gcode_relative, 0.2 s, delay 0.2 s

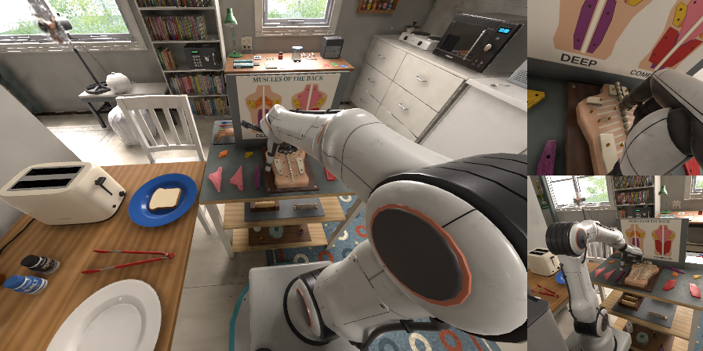R 581 46 872, 7 10 -99, 86 -51 1, 99, tips 21 -16 175, 21 147 177, 9 62 106, -14 57 94, -31 55 84. Base. Camera 19 150 1392, 66 -6 -75, -9 -100 0

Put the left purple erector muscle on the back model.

G91 G1 X-6.1 Y12.6 Z-2.9 A-0.6 B0.5 C3.8 S99.0
